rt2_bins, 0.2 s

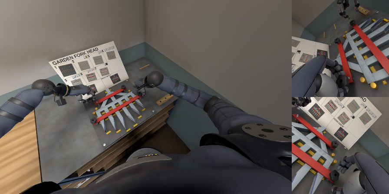R 502 -81 963, 0 -1 -100, 91 42 0, 39, tips 15 20 125, 24 74 126, 7 74 125, -10 40 66, -21 39 60. L 529 244 955, 0 0 -100, -50 87 0, 25, tips 15 -26 124, 24 -65 125, 5 -66 125, -10 -43 55, -22 -42 50. Base. Head -14 56. Camera 119 -18 1477, 54 -14 -83, -25 -97 0

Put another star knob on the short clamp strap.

0 128 128 128 128 128 128 151 128 128 128 128 128 128 128 128 128 128 128 128 128 128 128 134 117 114 128 128 108 227 128 128 128 128 128 128 128 128 128 128 128 128 128 128 128 128 128 128 128 128
